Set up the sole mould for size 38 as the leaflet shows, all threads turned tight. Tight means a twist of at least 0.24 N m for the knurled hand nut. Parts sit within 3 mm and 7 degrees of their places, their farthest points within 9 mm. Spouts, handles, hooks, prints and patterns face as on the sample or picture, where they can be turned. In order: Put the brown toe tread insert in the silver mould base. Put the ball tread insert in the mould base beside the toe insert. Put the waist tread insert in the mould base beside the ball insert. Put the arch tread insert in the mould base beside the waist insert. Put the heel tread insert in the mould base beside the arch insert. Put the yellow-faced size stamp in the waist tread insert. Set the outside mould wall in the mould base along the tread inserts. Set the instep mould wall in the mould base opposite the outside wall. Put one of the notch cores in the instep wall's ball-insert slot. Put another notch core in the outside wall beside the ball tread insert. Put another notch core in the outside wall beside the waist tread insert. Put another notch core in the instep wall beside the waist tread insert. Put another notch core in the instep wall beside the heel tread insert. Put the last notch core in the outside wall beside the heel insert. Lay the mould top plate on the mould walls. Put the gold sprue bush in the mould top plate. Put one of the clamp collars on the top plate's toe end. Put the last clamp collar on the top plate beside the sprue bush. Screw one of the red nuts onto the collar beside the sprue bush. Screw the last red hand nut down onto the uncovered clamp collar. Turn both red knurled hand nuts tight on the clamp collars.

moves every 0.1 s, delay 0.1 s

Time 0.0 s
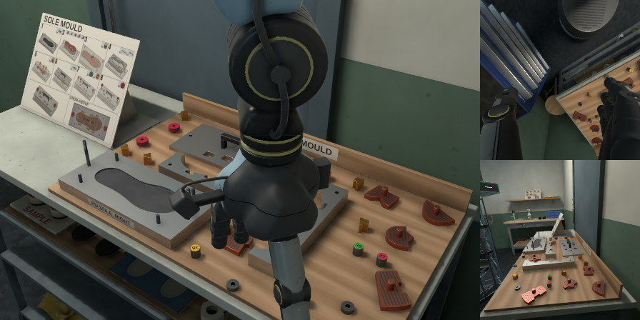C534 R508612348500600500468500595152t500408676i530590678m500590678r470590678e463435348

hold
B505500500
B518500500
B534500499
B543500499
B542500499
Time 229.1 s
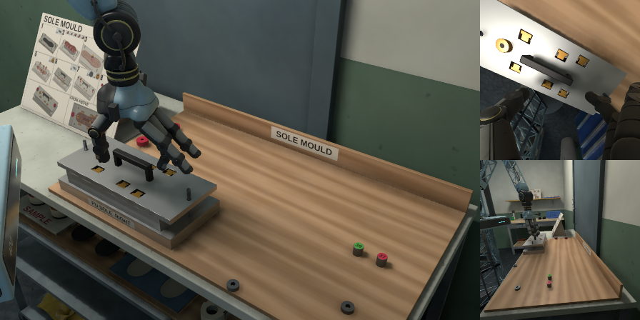C534 R446646463500600501598500478103t500431676i530623659m500557678r470624657e386478441

R538508459499505500500t500509500m500489498
R538508459499505500500t500509500m500489492e537504502
R538508460500504500500t500509500m500489488e538505501
R538508460500504499500t500509500m500490485
R538508460500505499500t500509499m500490490
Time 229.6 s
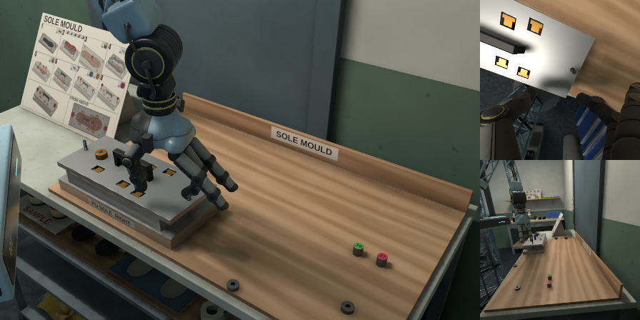C534 R465650442500600501596501470072t500443676i530623659m500539668r470624657e406480441

R539508460499505499500t500510495m500496495
R538508460499505500500t500511490m500497498
R537509460500505500500t500511486m500497499e540511495
R536512462500504499500t500510486e542514495
R533517465500504499500t500509491
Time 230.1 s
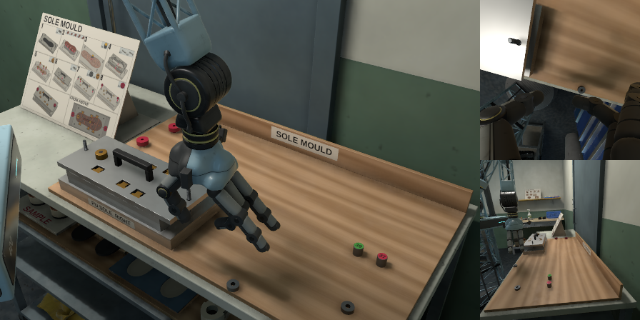C534 R485654421500600501592501462047t500461665i530623659m500531660r470624657e428484438

R528524471499504499500t500502501i500501499m500496499r500499501
R522531477t500502504i500498501m500488496r500496504
R514531485500501500500t500497500i500502498m500500501r500501500
R507527492500501500500t500501497
R502517497t500502497m500506502
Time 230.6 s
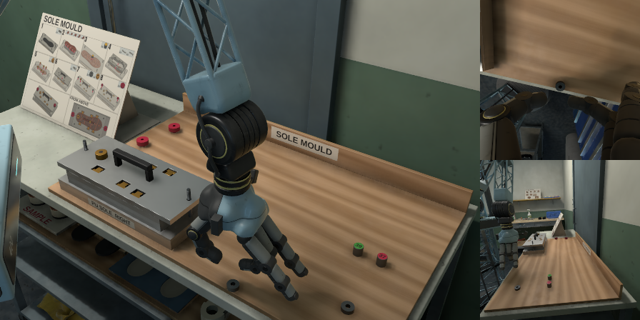C534 R497668409499600500591501458036t500465660i530620661m500525659r470624658e451494436

R500507500
R500501501t500504499i500503497m500498499
Rt500502500i500504496m500501500
Rt500501500
hold
R500501500t500502500i500503497m500498500
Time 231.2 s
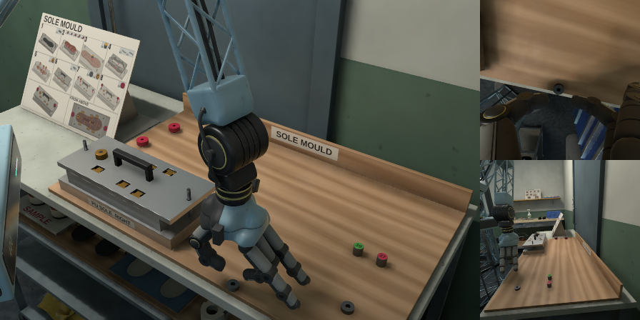C534 R497672409500600500591500458037t500469658i530622660m500529660r470625657e455497435

R500507500t500505500m500495500e506504499
R500513500e512508498
R500517499t500504500m500495500e516510496
R500517500t500503500m500495500e516510495
R500513500500500499500t500503500m500495500e512508496
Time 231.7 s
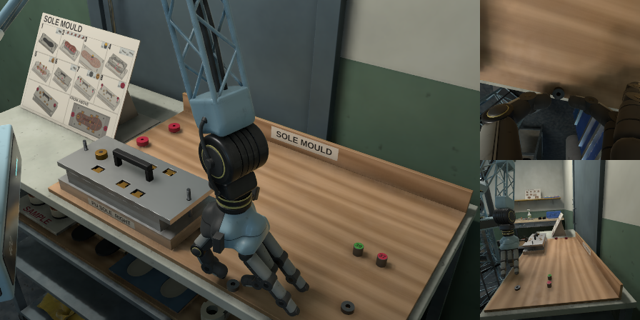C534 R497677409500600500591500458027t500473658i530621661m500523660r470625657e460500434

R500508500t500503500m500495500e508505497
Rt500504499m500495500e504502498
Rt500504499m500495500
R500500500t500499500m500495500
Rt500500499m500499499
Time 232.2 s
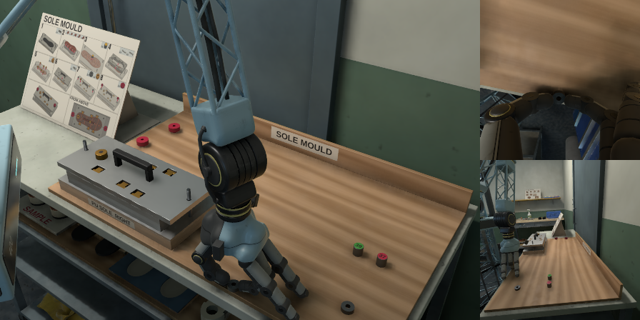C534 R497680409501600500591499458017t500477658i530621661m500517660r470625657e463502433

Rt500502498i500502498m500496497r500497502
Ri500499501r500495505
Rt500504499i500498502m500496499r500493506
Ri500498502m500496499r500492506
Ri500497503m500495498r500492506
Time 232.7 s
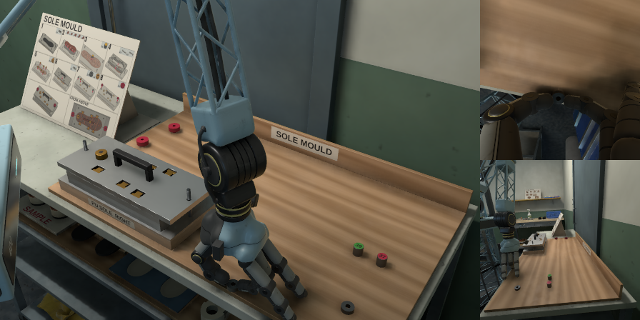C534 R497680409501600500591499458016t500477658i530618663m500516659r470619662e463502433

Rt500505499i500495504m500494498r500492506
R500499500t500505498i500495503m500493497r500492505
R500491500i500495503r500492505
R499482502t500505498i500495503m500492497r500493504
R495472508i500492505m500492496r500492505
